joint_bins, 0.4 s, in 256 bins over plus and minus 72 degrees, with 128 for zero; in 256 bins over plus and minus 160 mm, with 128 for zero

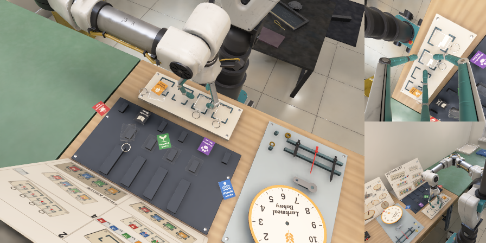R joints 94 25 -93 117 -82 88 -87, 316 17 37, -20 -1 -98, 98 -1 -20, 50, tips 0 -31 200, 28 16 199, -27 16 200. Torso joints 260. Camera 739 168 644, -45 -23 -87, -51 86 4

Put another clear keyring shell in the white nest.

133 143 128 133 130 127 163 73 128 128 128 128 128 128 128 128 128 128
